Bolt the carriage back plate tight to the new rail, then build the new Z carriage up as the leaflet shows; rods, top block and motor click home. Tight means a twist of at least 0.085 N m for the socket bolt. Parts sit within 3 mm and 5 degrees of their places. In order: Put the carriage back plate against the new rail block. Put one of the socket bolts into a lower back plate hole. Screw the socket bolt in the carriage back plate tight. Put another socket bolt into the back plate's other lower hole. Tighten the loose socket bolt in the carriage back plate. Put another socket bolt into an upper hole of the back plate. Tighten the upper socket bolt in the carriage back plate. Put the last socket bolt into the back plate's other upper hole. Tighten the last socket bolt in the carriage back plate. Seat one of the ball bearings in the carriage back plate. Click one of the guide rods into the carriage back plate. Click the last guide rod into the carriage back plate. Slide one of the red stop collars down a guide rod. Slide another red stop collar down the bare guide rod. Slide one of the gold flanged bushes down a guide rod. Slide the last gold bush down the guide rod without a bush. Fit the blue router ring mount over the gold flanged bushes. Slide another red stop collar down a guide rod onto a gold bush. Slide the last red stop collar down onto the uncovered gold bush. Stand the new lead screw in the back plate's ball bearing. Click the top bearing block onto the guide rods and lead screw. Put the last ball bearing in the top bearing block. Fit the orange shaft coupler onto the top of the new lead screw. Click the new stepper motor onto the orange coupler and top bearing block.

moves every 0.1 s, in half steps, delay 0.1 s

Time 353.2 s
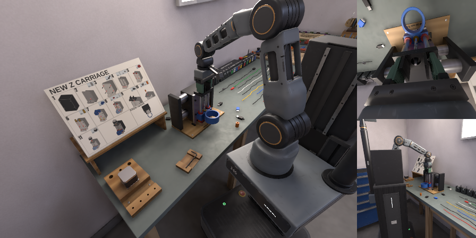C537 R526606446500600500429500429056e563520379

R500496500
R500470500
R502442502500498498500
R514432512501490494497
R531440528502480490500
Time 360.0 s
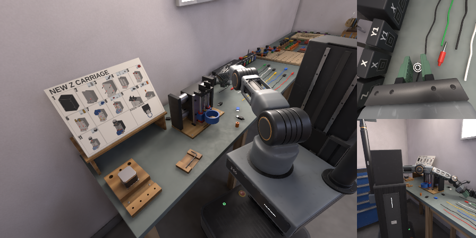C537 R575649545525571566594500465021e570588433

R469414442500508500500
R468418434498510500500
R467422430498510500500
R466426426500510500500
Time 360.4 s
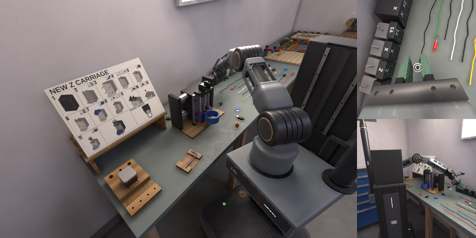C537 R569631533528571565592501460021e566562426

R468428424500512500500
R466430422498512500500
R466432420498512500500
R467434418498512500500
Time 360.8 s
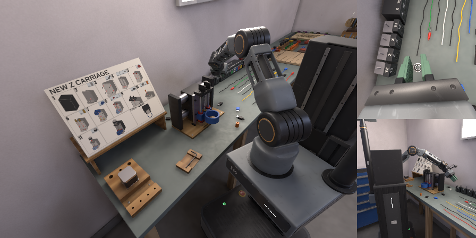C537 R560614515533571562588501452021e562540410

R469438416498514500500
R469444414500514500500
R466448410500514500500
R462450409498514500500
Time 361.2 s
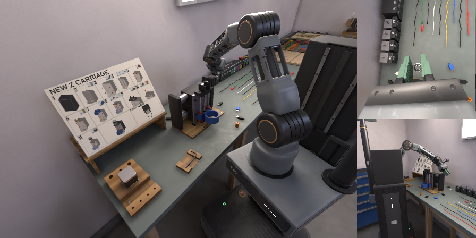C537 R554602497539570559583501444021e561529396

R456456410498514500500
R450462411498514500500
R448470409498512500500
R449476407498512500500
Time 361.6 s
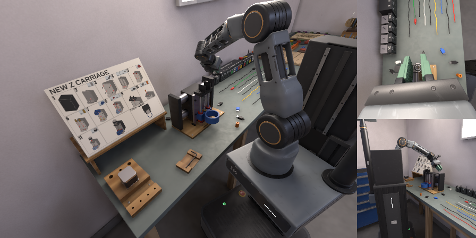C537 R545594480544571556578501438021e560523386

R451482402500512500500
R451486402500510500500
R449490405498510500500
R450496409498508500500
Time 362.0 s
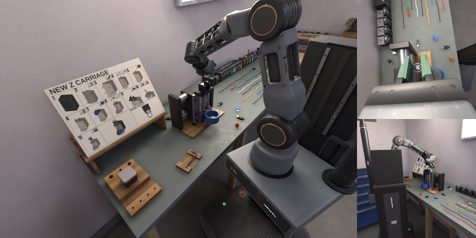C537 R535591460548570553573501432021e560520375

R458506425
R470512448
R484510474
hold
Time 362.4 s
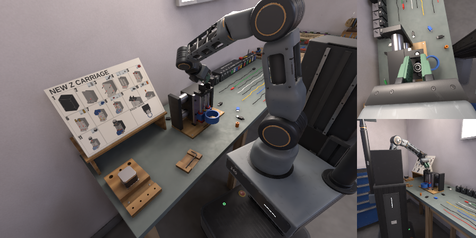C537 R527592446549570551572501430021e559518370

hold
R498500500
R500500502
R508502511498502500500
R513508518
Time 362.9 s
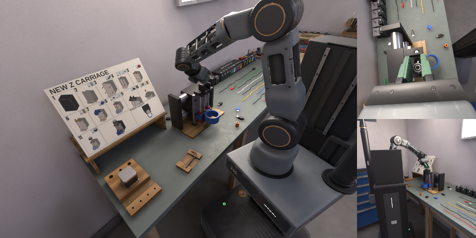C537 R527592446549571551572501430021e559518370

R511518517
R505524507
R502524502
R500520502
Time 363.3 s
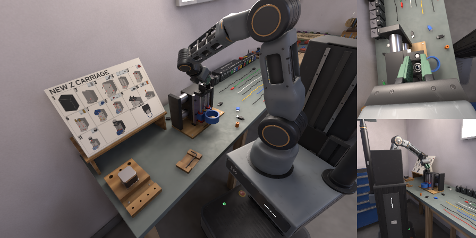C537 R529596449549571550571500429021e558519372

R500512500
hold
hold
hold
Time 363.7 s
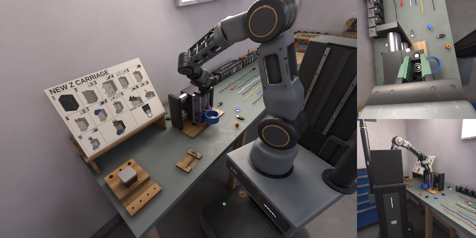C537 R529598449550571550571500429021e557520373

R500500500500500500508
hold
hold
hold
R500488500
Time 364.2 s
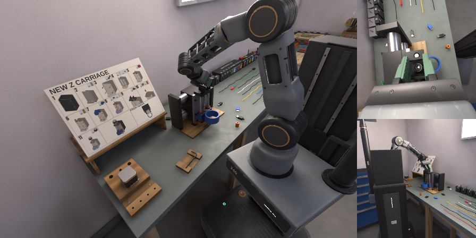C537 R529598449549571550571500429029e557520373

R500466500
R514458498500502500500
R538470494500504498500
R564492492500506498500
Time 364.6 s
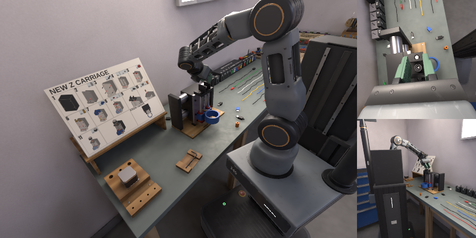C537 R531592448550571549570500429029e559519371

R585510487500506500500
R590530482500508500500
R585550477500510500500
R571568475500510500500
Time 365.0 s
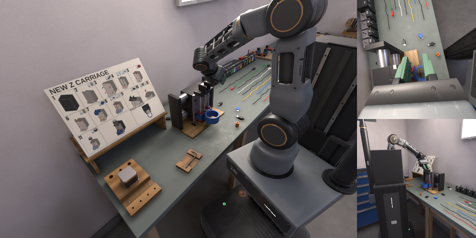C537 R550597445553571546566500425029e568516365

R556580471500508500500
R546588473500510500500
R542592481500510500500
R542594485500510500500
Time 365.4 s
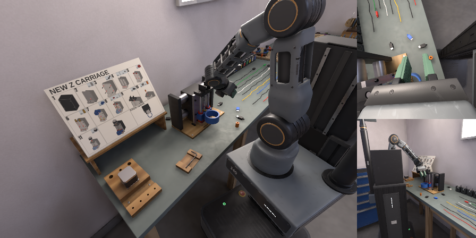C537 R560613440556571543561500421029e567517368

R544592485500510500500
R544592483500508500500
R542590483500506500500
R532582487500504500500
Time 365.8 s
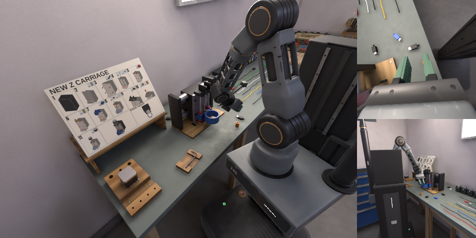C537 R569633436558571540556500417029e561521380

R521568491
R510546497
R504520497
hold
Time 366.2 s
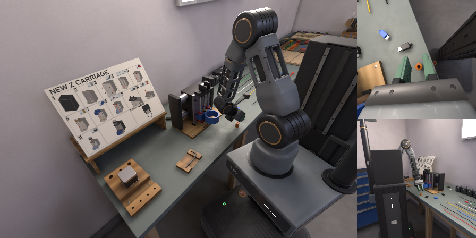C537 R573645435559571539555500416029e556528393

hold
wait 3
R498498502
hold
hold
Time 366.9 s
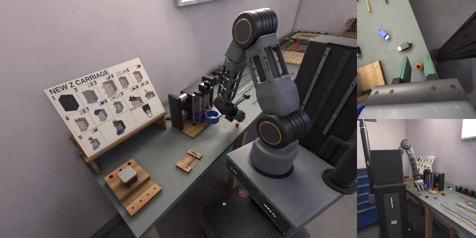C537 R573645435559571539555500416029e556528393

hold
R502514500
R502526500
R502532500
